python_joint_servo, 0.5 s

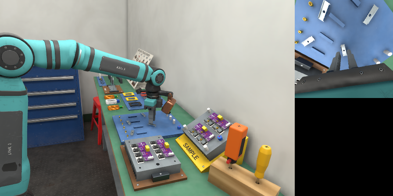R joints 26 4 104 0 71 56, 620 -275 37, 0 0 -100, 99 14 0, 21. Base. Camera -185 -689 497, 82 45 -36, 49 -87 3
arm.servo_j([0.458, 0.069, 1.824, 0.002, 1.246, 0.974])
arm.gripper.move(0.021)
base.move(0.000, 0.000, 0.000)

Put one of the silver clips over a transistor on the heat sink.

arm.servo_j([0.457, 0.078, 1.849, 0.002, 1.214, 0.984])
